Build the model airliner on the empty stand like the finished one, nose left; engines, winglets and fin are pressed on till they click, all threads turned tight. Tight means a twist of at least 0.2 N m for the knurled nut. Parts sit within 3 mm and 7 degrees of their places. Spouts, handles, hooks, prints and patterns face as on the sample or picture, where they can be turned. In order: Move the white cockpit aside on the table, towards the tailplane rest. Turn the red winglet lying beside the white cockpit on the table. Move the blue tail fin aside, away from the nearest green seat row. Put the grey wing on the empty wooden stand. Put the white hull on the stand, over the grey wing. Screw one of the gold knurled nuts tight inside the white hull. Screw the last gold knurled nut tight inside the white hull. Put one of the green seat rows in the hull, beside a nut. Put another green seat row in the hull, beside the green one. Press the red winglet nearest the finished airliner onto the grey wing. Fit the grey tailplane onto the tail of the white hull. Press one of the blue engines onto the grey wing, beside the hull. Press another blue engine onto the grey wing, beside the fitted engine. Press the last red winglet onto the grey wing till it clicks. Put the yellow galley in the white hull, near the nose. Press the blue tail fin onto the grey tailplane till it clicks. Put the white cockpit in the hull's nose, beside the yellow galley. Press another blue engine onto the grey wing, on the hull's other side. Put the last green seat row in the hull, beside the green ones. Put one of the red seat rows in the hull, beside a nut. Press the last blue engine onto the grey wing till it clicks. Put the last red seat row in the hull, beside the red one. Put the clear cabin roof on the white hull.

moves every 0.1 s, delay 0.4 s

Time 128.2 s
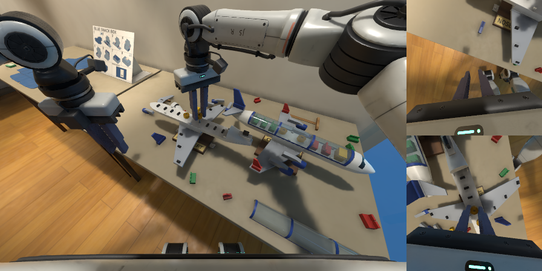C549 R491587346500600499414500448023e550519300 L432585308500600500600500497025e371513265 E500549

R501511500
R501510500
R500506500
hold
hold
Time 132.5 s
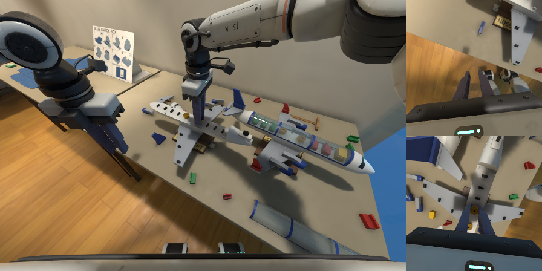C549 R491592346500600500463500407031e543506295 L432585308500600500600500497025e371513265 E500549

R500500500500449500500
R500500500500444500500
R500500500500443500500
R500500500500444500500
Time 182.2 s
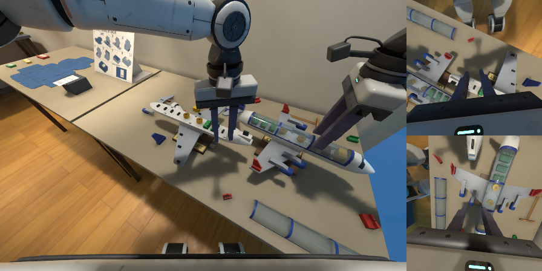C549 R572575308500600500550500586045e623523255 L509582313508600496401509511031e432504295 E500549

L505517473503536502500
L505520473502536502500e513509503
L504523474501535502500e514510503
L503529479501529502500e514514504
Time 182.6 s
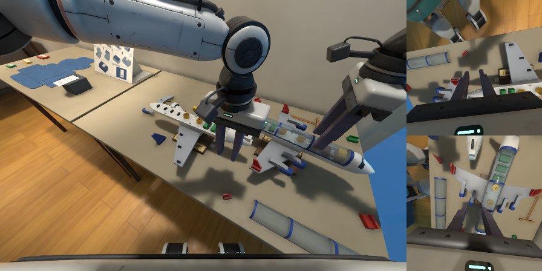C549 R572575308500600500550500586045e623523255 L511588300505600498423505564031e435506296 E500549

L503533485501520501500e513516505
L502527492500510500500e508513504
L500517497500503500500
L499509499500501500500
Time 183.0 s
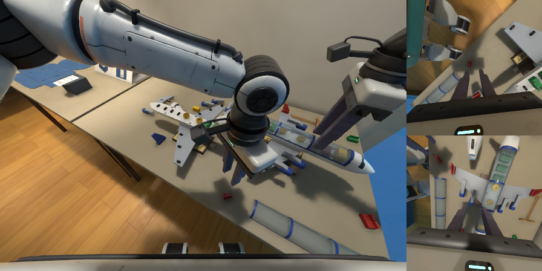C549 R572575308500600500550500586045e623523255 L513597289501600500467501594031e442511298 E500549

hold
L500500501
hold
hold
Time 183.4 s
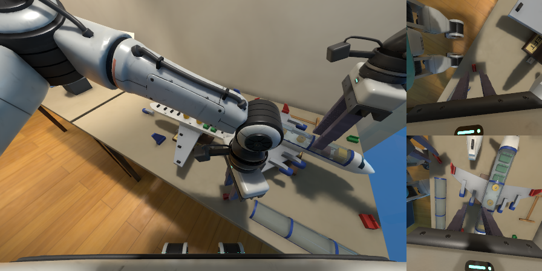C549 R572575308500600500550500586045e623523255 L514607285500600500481500598031e444515299 E500549

hold
L500507500
L499514500
L499519499
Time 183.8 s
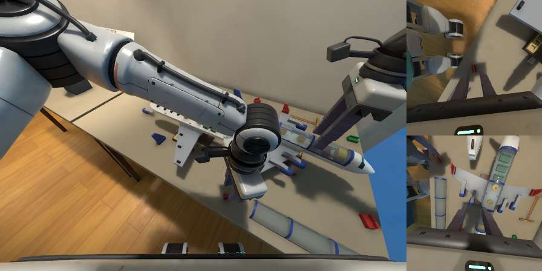C549 R572575308500600500550500586045e623523255 L514608285500600500481500598031e444515299 E500549

L500520500
L501519500
L500516500
L500512500
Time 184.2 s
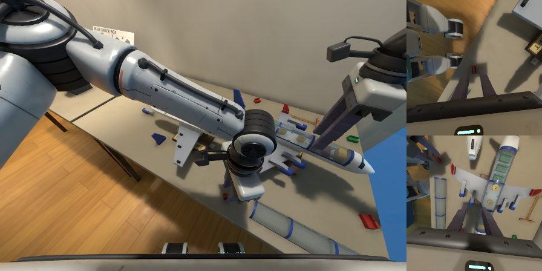C549 R572575308500600500550500586045e623523255 L513613285500600500481500598031e445518300 E500549

L500509500
L500505500
hold
hold
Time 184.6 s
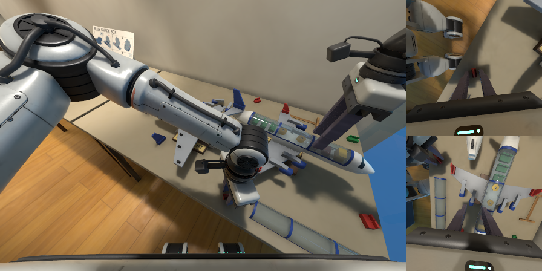C549 R572575308500600500550500586045e623523255 L513620285500600500481500598031e446522301 E500549

L500500500500500500469
hold
hold
hold
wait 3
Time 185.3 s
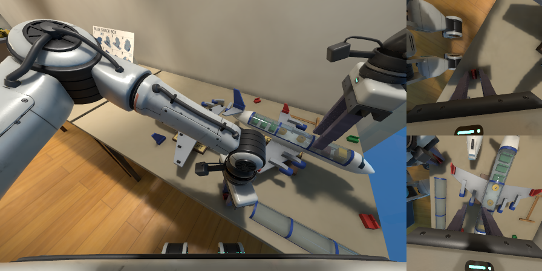C549 R572575308500600500550500586045e623523255 L513622285500600500481500598031e447523301 E500549

hold
L499490500500499500500e498491498
L497480501500496500500
L491474505500485500500
L485472509500473500500
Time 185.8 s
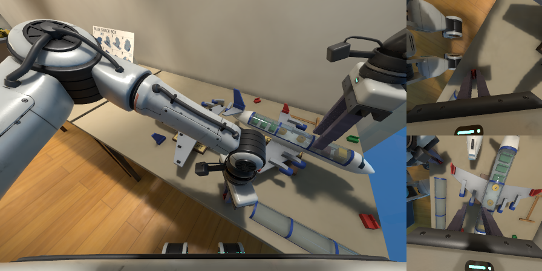C549 R572575308500600500550500586045e623523255 L513622285500600500481500598013e447523301 E500549

L481476510500466500500e478480496
L479484510499464500500e479482495
L479488511499464500500
L479489511500463501500
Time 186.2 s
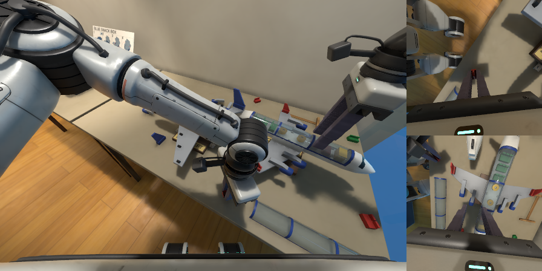C549 R572575308500600500550500586045e623523255 L511612287500600500465500594013e441515300 E500549

L479489511500463501500
L479489511500464500500e480485492
L479489511500463500500
L479489511500463500500
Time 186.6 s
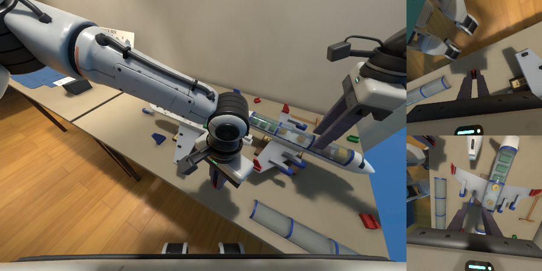C549 R572575308500600500550500586045e623523255 L502605292501600500421501561013e431509297 E500549

L479490511500464500500
L479489511499464500500e483488489
L479489511499463501500
L480489511500463501500
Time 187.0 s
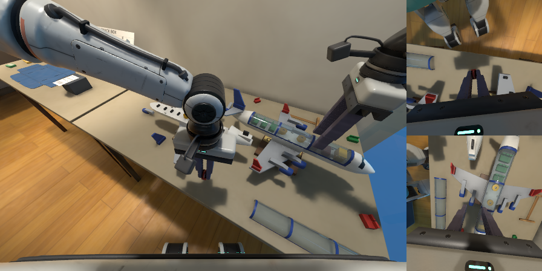C549 R572575308500600500550500586045e623523255 L492600297500600500400500509013e422503294 E500549

L479489511500464500500
L479490510500465500500e485489488
L483496509500470500500e491490490
L488502507500477501500
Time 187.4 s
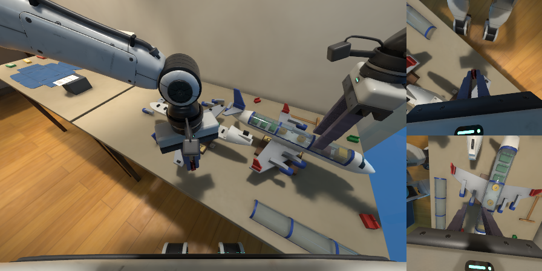C549 R572575308500600500550500586045e623523255 L483595302500600500411500454013e414498289 E500549

L493508504500487501500
L497511501
L499509500
hold
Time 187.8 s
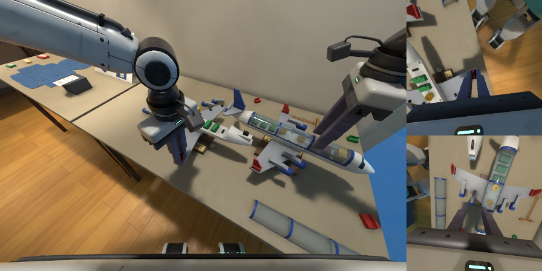C549 R572575308500600500550500586045e623523255 L475593306500600500444500417013e409494285 E500549

hold
hold
L500503499
L500507499
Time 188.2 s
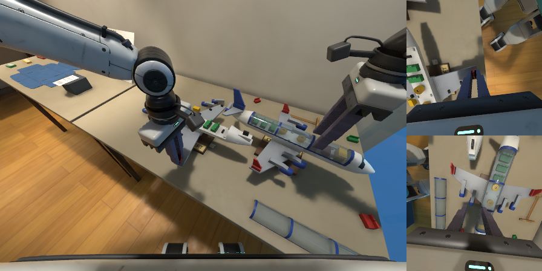C549 R572575308500600500550500586045e623523255 L474596307500600500450500413013e410495286 E500549

L500509500
L500509500
L500508500
L500508500
L500511500500500499500
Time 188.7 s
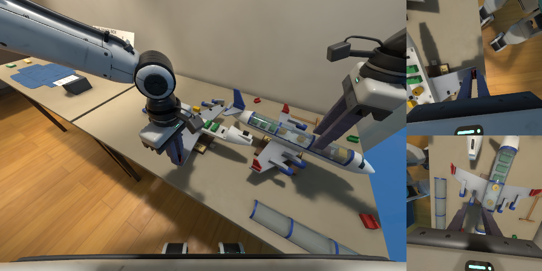C549 R572575308500600500550500586045e623523255 L474598306500600500450500414013e410496287 E500549

L500513500
L500514500
hold
hold
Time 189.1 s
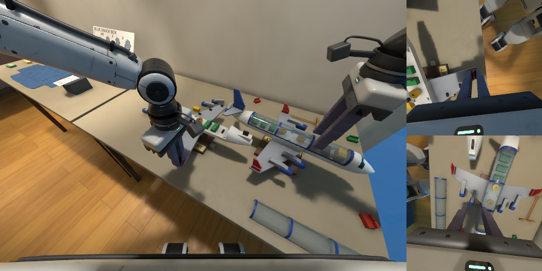C549 R572575308500600500550500586045e623523256 L474600307500600501450500413013e410497288 E500549

L500509500
L500505500
L500502500
L500499500
L500498500
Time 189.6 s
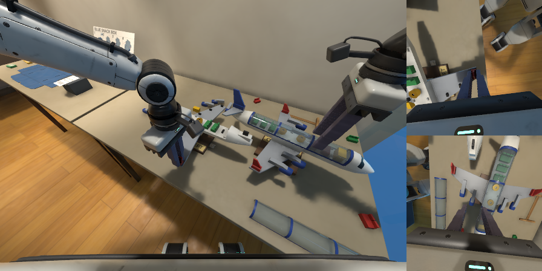C549 R572575308500600500550500586045e623523256 L474600307500600501450501413013e410497288 E500549

hold
hold
L500500500500500500500
hold
hold
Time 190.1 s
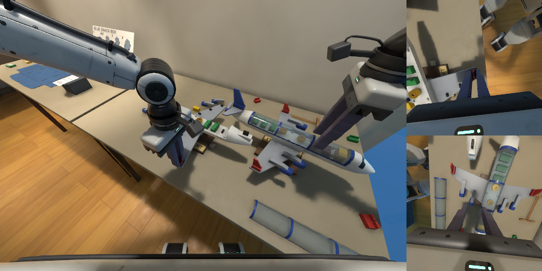C549 R572575308500600500550500586045e623523255 L474600306500600500450500413013e410497287 E500549

hold
L500500500500500500510
hold
hold
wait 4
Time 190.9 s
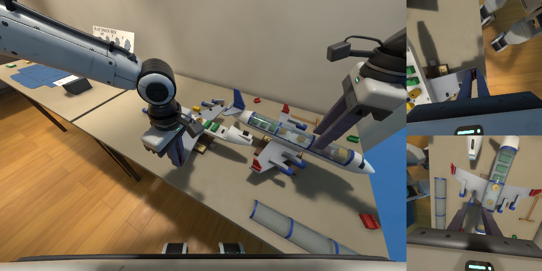C549 R572575308500600500550500586045e623523255 L474600306500600500450500413023e410497288 E500549

hold
L500490500
L500477499
L500461500
L500451500
L500451500e494484483
L500458500e497486485
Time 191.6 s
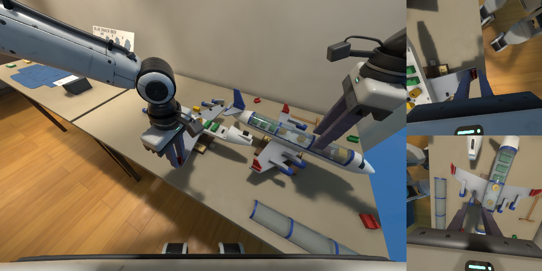C549 R572575308500600500550500586045e623523255 L474597306500600500450500413023e409496286 E500549

L500469499e499491491
L500481500e499494495
L500492501
L500498500
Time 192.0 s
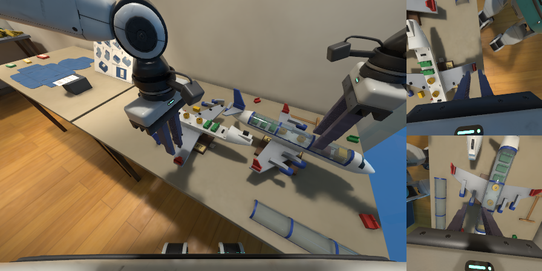C549 R572575308500600500550500586045e623523255 L474576307500600501450501413023e406489279 E500549

hold
hold
B500500499
B503500492
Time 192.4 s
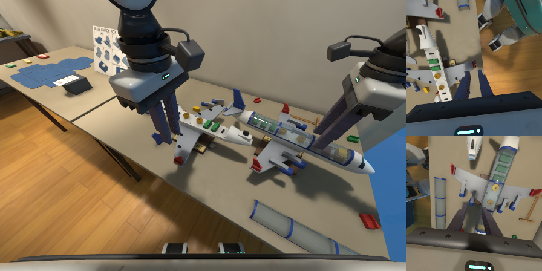C549 R572575308500600500550500586045e623523255 L474569306500600500450500413023e405488278 E500549

B508500480
L501501501 B514499465
R501501500 B519499452
B523499442
R501500500 L501500500 B526499435
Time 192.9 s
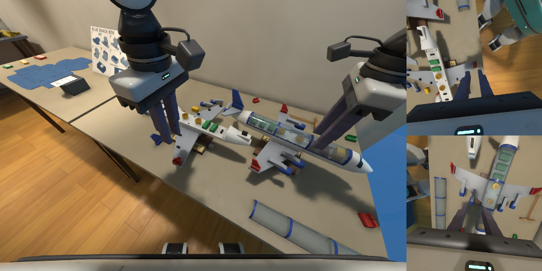C549 R572575308500600500550500586045e623523256 L474569306500600500450500413023e406488278 E500549

B527498431
B527498429
B527498431
R500500499 B525499436
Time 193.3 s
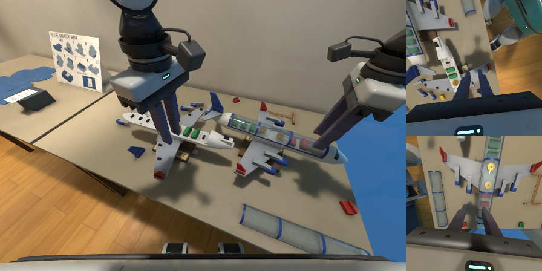C549 R572575308500600500550500586045e623523255 L474569306500600500450500413023e406488278 E500549

B522499444
B518499454
B513499467
R499500500 L499500500 B507500481
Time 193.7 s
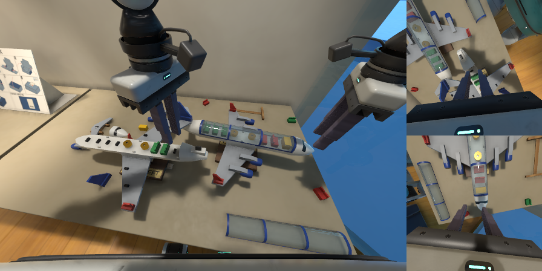C549 R572575308500600500550500586045e623523255 L474569306500600500450500413023e406487278 E500549

R499499500
R498499500
L499500499
hold
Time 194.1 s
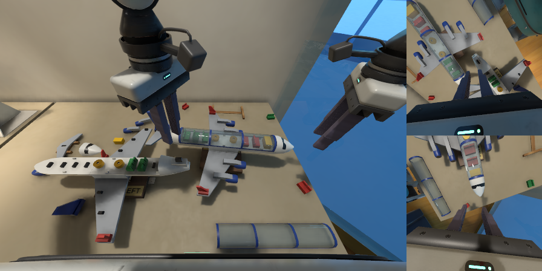C549 R572575308500600500550500586045e623523255 L474569306500600500450500413023e406487278 E500549

hold
L491503502500502500536
L479506504500505500500
L464511508500508500500
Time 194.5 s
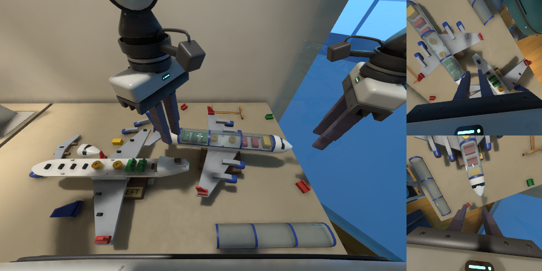C549 R572575308500600500550500586045e623523255 L474569306500600500450500413023e405488278 E500549

L453514511500511500500
L446517512500513500500e460521486
L443518512500514501500e462522483
L442517512500514501500e464524482
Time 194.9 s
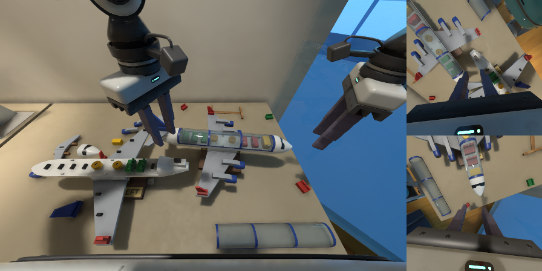C549 R572575308500600500550500586045e623523255 L465572308500600500444500417057e398491276 E500549

L442517513500513501500e467525481
L443517513500513501500e469532482
L443517513500514501500
L442518514500514501500
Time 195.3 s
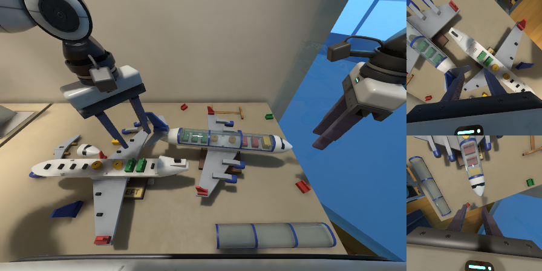C549 R572575308500600500550500586045e623523255 L440580314501600500428500431059e380502269 E500549

L442517513501513501500
L442517513501513501500
L442517513500514501500
L443517513500514501500
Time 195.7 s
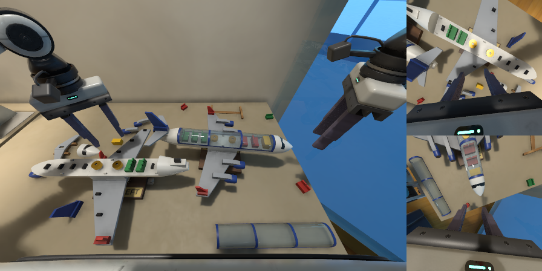C549 R572575308500600500550500586045e623523255 L414587320501600500415500447059e368515261 E500549

L443517514501514501500
L443517514501514501500
L443517514500513501500
L443516514501513501500
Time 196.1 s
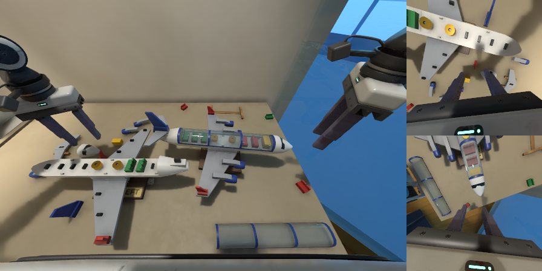C549 R572575308500600500550500586045e623523255 L389595325501600499406501466059e362524255 E500549

L445516514501514501500
L452517512501512501500
L463518511501509501500e508505518
L479517508501505501500e507502514
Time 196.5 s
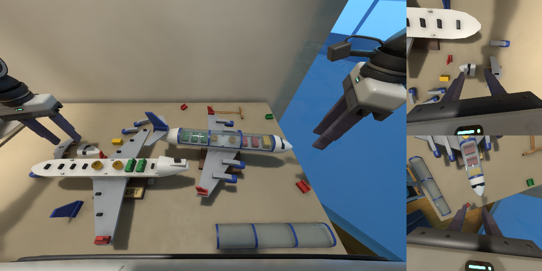C549 R572575308500600500550500586045e623523255 L363603331501600499401501486059e362528257 E500549

L493514505501502501500e503504507
L499508503
hold
hold
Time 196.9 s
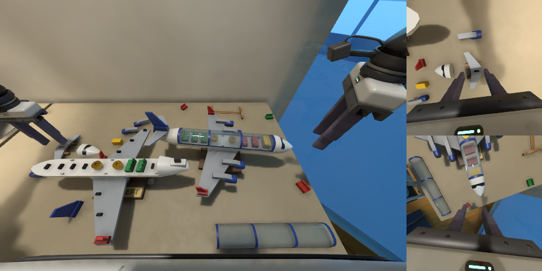C549 R572575308500600500550500586045e623523255 L347611335501600499400501500059e365530264 E500549

hold
L501506500
L501513499
L500514499
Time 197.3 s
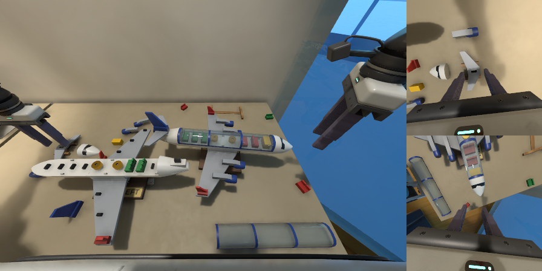C549 R572575308500600500550500586045e623523255 L346613336500600500400500501059e366531264 E500549

L500510500
hold
hold
L500500500500500500477
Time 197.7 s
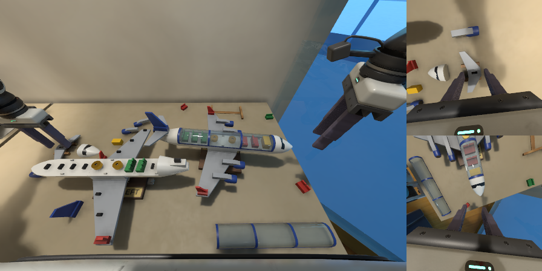C549 R572575308500600500550500586045e623523255 L347617335500600500400500500059e366533264 E500549

hold
hold
hold
hold
hold
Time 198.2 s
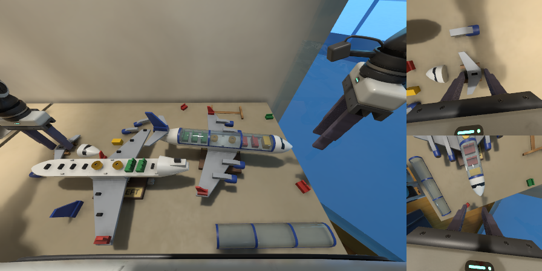C549 R572575308500600500550500586045e623523255 L347619335500600500400500500059e366534265 E500549

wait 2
L500490500
L502477500
L510463498
L519453495
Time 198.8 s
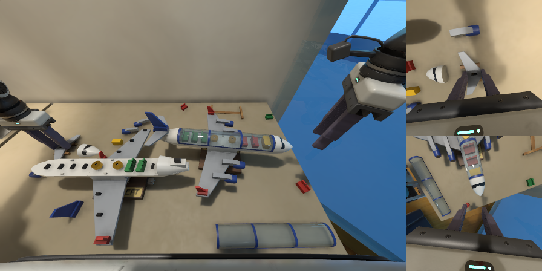C549 R572575308500600500550500586045e623523255 L347619335500600500400500500041e366534265 E500549

L532453491e494484482
L543460488e495485483
L550465486e496490485
L553468485e498492490
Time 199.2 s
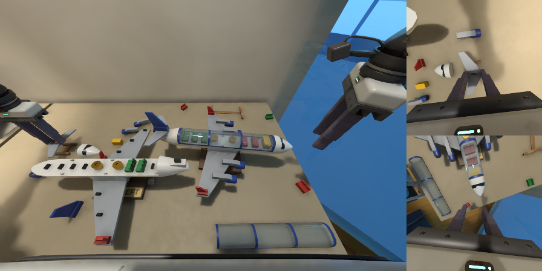C549 R572575308500600500550500586045e623523255 L351603334500600501400500500041e364529260 E500549

L553469485e501490497
L553469486e503488500
L554471486e504488503
L556473485e506486506
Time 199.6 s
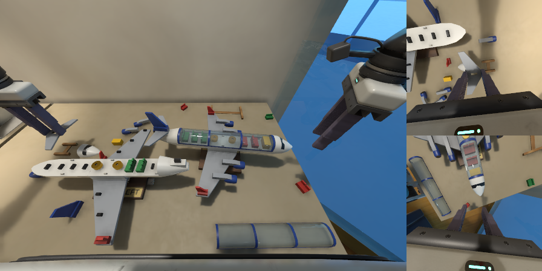C549 R572575308500600500550500586045e623523255 L372587328499600501400499500041e362524254 E500549

L557476485e509483510
L558478485e512481513
L559482484e514480514
L560486483e517479516
